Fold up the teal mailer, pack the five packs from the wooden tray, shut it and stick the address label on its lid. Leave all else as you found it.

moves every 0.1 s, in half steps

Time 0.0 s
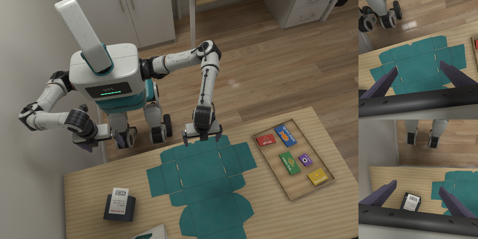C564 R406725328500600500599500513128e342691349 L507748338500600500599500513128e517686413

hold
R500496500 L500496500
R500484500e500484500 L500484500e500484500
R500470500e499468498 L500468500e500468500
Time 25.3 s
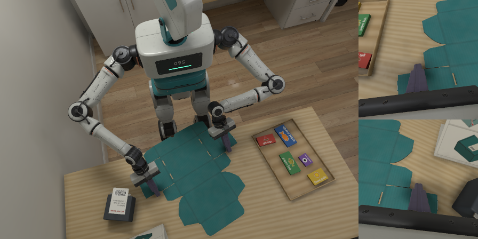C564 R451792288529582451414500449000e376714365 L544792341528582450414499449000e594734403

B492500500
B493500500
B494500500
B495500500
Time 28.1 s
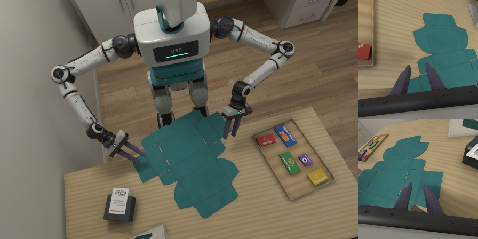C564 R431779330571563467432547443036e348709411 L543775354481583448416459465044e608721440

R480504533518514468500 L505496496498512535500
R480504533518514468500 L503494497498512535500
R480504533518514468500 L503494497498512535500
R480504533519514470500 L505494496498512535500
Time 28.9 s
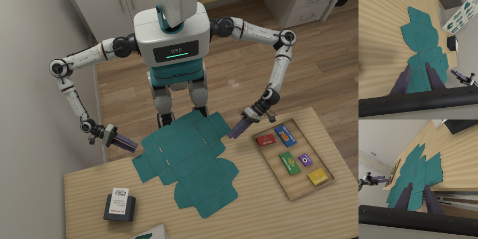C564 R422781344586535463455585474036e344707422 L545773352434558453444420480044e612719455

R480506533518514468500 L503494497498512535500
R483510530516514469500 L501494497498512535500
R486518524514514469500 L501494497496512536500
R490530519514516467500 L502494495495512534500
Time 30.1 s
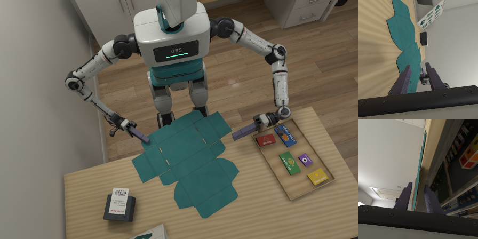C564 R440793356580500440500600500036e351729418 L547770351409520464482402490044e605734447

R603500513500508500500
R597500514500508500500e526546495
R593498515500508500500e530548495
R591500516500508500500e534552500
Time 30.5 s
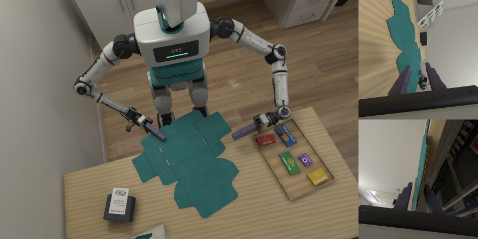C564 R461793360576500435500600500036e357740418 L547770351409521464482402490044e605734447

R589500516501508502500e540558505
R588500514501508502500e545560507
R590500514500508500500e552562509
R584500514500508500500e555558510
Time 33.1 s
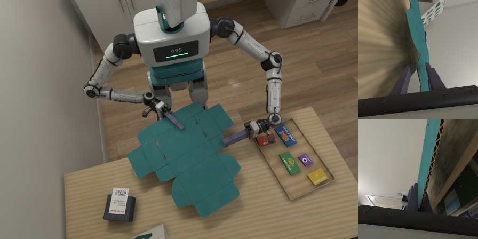C564 R485771364570501429500600501002e365751420 L532772343408519465483402491044e601739440

L420510450499500503500
L424510455499500503500
L454506472
L486502490
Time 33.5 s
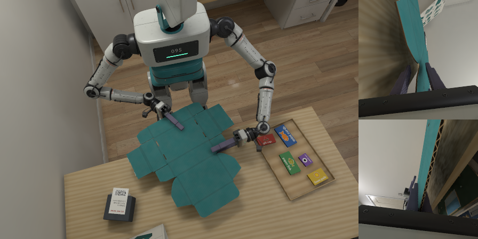C564 R485771364570500429500600500002e365751420 L520774335408517465485401491044e593743430

hold
hold
R500502500 L500492500485502495466
L498482501471506491500
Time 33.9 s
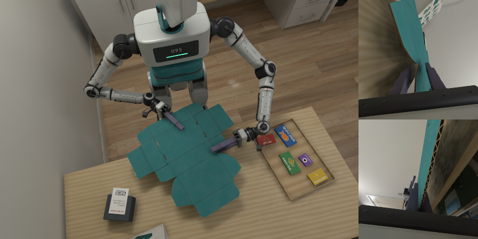C564 R485771364570500429500600500002e365751420 L520773335408517465483401496044e593743431

R500504500 L496478501466510489500
R500504500 L496480501466510489500
R502508499 L494484502466510489500
R503514501 L493488505468510488500
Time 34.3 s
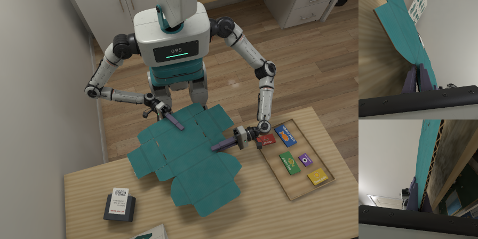C564 R485772364570498428502600499002e366752420 L519769335407517467474407525010e592744430

R500518500 L492492507468510488500
R500520500 L491494510467510486500
R502522499 L491498512469512484500
R502524499 L490502514469512484500
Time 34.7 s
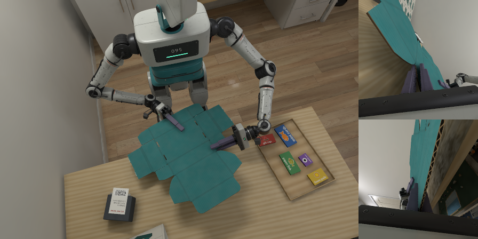C564 R485775365570496428503600498002e367753421 L519769336407520469467419548011e593744431

R501528497 L488508515470512483500
R501530497 L487512516470510483500
R503530497 L485514516470510481500
R503530497 L485516518472510481500
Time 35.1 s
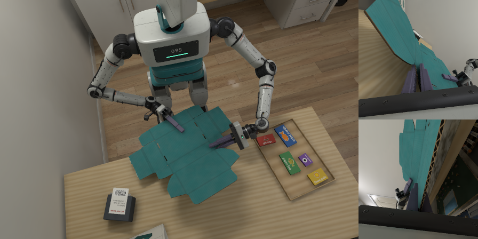C564 R485780365570497429503600498002e368755421 L517772339408526470460437566010e593744432

R503530497 L485518518473510478500
R501530496 L487520517473510478500
R501528496 L487520517472508476500
R502526495 L487522517474506475500
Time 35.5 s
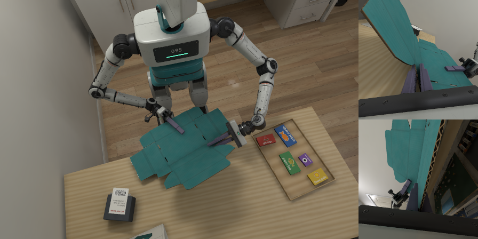C564 R485786365570498429502600499002e369756421 L516776342413536467454460579010e595743435

R503524497 L485524518474506475500
R503524497 L485526518476506475500
R502522495 L487526517476504475500
R502518495 L489524517474504475500
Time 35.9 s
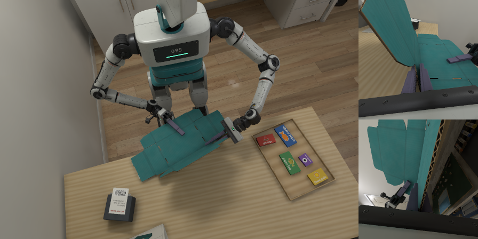C564 R484791365570499429501600499002e371757422 L514781344419545462451485586010e598742438

R503516497 L489524517474502475500
R503514497 L488524515477502477500
L491516512486502486500
L494508507
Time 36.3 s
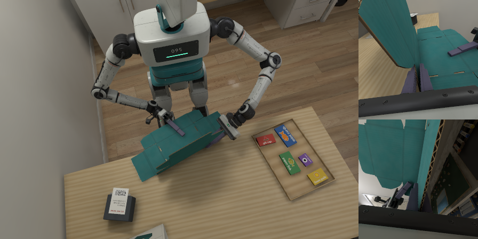C564 R485793365570499429500600499002e372758422 L513784346425550455450504587010e600740441

hold
hold
R501502497503500501510 L497504503508502504490
R501502497503500501507 L498504501513500506500
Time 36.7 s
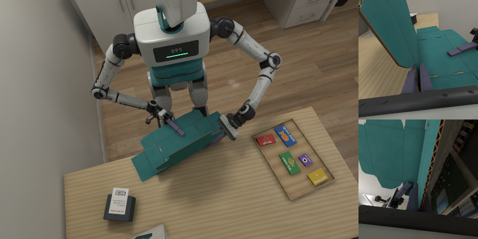C564 R485793365570500429500600500002e372758422 L513784346425550457451500587009e600741441

L498504501510500505500e498496490
L501504497
hold
R493500498
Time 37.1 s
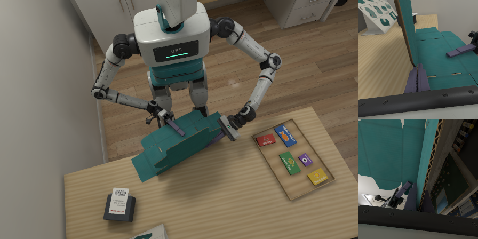C564 R485793364570500429500600500009e372758422 L513784346424550459451497587002e599740439

R458500490500496500500
R417500483500492500500e444442482
R399500481500490500500e437426480
R399498480499490498500e446428488
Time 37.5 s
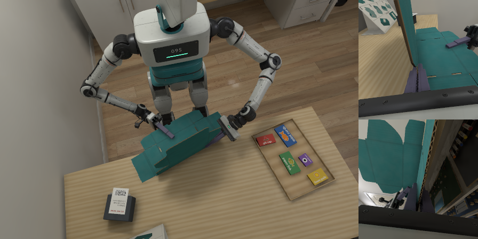C564 R467793361574500433500600500009e362747419 L513784346424550459451497587002e599740439

R399500480499490498500e455434493
R399502480500490500500e463440497
R399500480500490500500e470444498
R399500481500492500500e475450501
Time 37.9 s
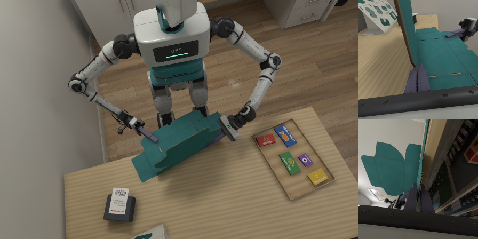C564 R445793356579500439500600500009e353734418 L513784346424550459451497587002e599740439

R398500484500492500500
R399498481500490500500
R404494482501488502500
R417486482504486505500
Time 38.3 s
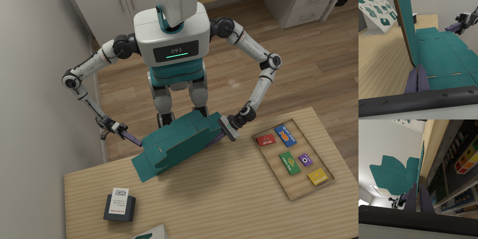C564 R424792353584502446498600501009e350725419 L513784346424550459451497587002e599740439

R450468480507482512500
R484454480511478519500
R503452478513476523500 L504502499500502500500
R509460478512476526500 L506502493500504500500
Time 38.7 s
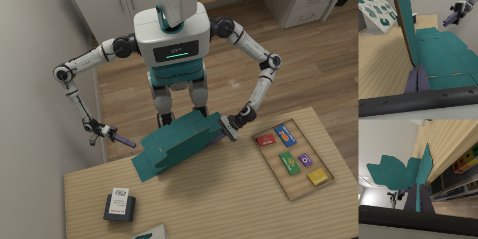C564 R420783348590518461483598507009e346714420 L513784346423550460452496588002e599740439

R520474473508476527500 L512504485499506498500
R529488470507478530500 L516504479499510498500
R535498468505480530500 L518504474499512498500
R535500468505480530500 L520504473497514499500
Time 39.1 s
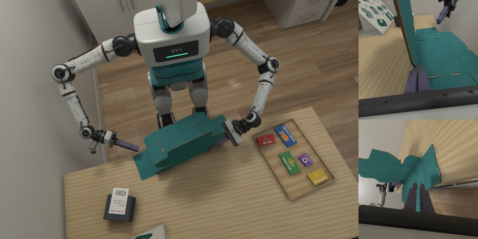C564 R427781342589540477461592506009e347711417 L516784342420550467460496591002e597741435

R536502470505480530500 L520504473497514499500
R535502468505480530500 L520504473499512498500
R535502468505480530500 L520504473499512498500
R535502468505482532500 L520504473497514499500
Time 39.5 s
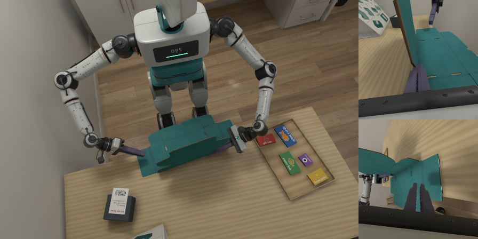C564 R433781335582557490443582502009e352712406 L519784337417550475468495595002e592741427

R536502470505482532500e541488432 L520504473497514499500
R535500468504480533500e550482426 L520504473499514498500
R536500465503480531500e558482426 L520504473499514498500
R533500469504482528500 L517504477497512499500
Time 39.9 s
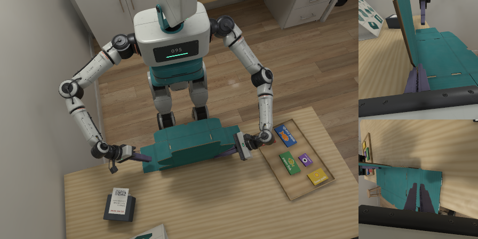C564 R442781328564576504424565493009e362709390 L524784331414550485481495598002e585739417

R521500482502490518500 L512504485497506499500
hold
hold
R500500500500500500500
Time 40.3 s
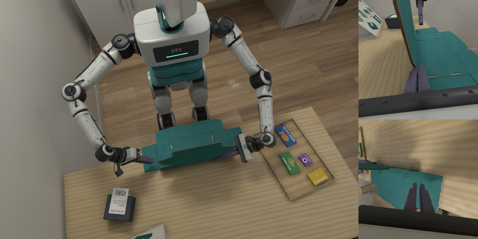C564 R444781326560580506421560492009e368707385 L525784330414550486482496598002e583738413

hold
R502502493500498500500
R510512458499492504500
R523520423498488507500
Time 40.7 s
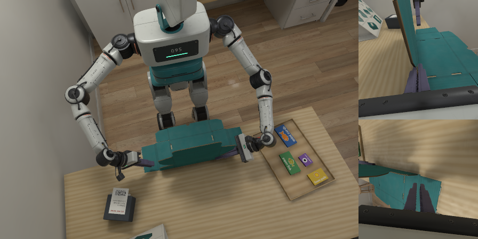C564 R445782320558581509420559488009e372708382 L525784330414550486482496598002e583738413

R527522418499490504500
R522522426
R529520438499498503500
R557516464498498501500
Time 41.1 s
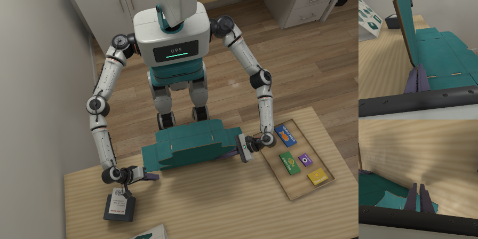C564 R452786306557582511420558485009e395713370 L525784330414550486482496598002e583738413

R574514492498496501500
R549512518
R516508539
R486502556500506500500
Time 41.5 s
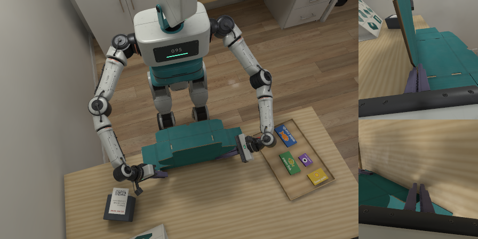C564 R460788311556582511419557484009e397714370 L525784330414550486482496598002e583738413

R476500568499510498500
R491500580501514496500
R518500585502516493500e424486543
R545500571503522490500e450484531
